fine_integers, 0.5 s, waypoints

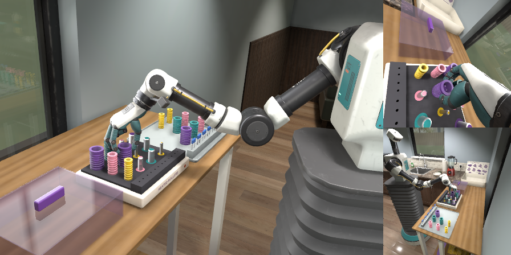R 622 -128 106, 0 0 -100, 85 52 0, 35, tips 15 21 124, 24 71 125, 6 72 125, -10 43 56, -22 42 51. Base. Camera 352 794 601, 7 -91 -40, -99 -11 7
62151,-12776,10551,-15396,-27380,9,3543,1453,2108,12397,2380,7115,12519,586,7188,12496,-1038,4324,5554,-2202,4211,5079,0,0,0

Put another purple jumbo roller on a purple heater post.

62151,-12776,10151,-15405,-27393,4,4947,1432,1312,12418,2391,7861,12533,591,7941,12510,-1038,4124,5954,-2102,4011,5379,-11,-34,0
